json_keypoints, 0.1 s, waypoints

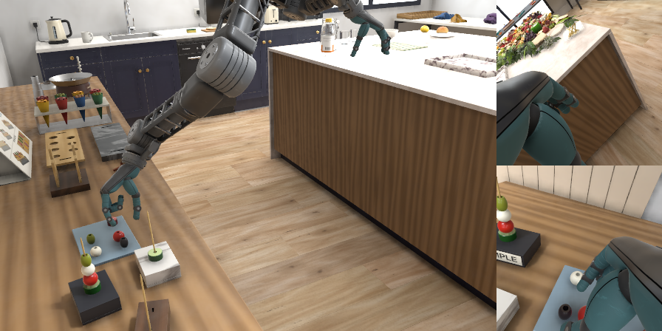R -353 -393 79, 13 -39 -91, -95 -32 1, 27, tips 15 18 124, 15 76 125, 6 44 74, -10 40 66. L 459 -6 379, 0 0 -100, -100 0 0, 96, tips 15 12 123, 21 -106 124, 4 -106 125, -13 -107 122. Base. Camera -175 -1371 632, 14 90 -41, 99 -17 -4
{"right": {"points": [-368.8, -345.8, 188.7, -331.1, -385.2, 79.2, -375.6, -400.4, 79.5], "thumb": [15.3, 17.7, 124.2], "index": [15.1, 75.7, 125.3], "middle": [6.3, 43.9, 73.6], "ring": [-10.2, 40.0, 66.1]}, "left": {"points": [459.6, -6.4, 499.1, 401.5, -6.4, 379.2, 517.5, -6.4, 379.1], "thumb": [15.1, 12.0, 123.1], "index": [21.1, -105.7, 124.2], "middle": [4.0, -106.3, 125.3], "ring": [-12.5, -106.8, 121.6]}, "base": [0.0, 0.0, 0.000]}

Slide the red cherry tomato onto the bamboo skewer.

{"right": {"points": [-381.5, -320.4, 180.2, -345.2, -361.0, 70.6, -390.5, -373.8, 70.5], "thumb": [15.5, 17.3, 124.2], "index": [15.0, 76.0, 125.4], "middle": [6.3, 43.8, 74.4], "ring": [-10.2, 40.0, 65.6]}, "left": {"points": [459.6, -6.4, 498.7, 401.6, -6.3, 378.7, 517.6, -6.3, 378.6]}}
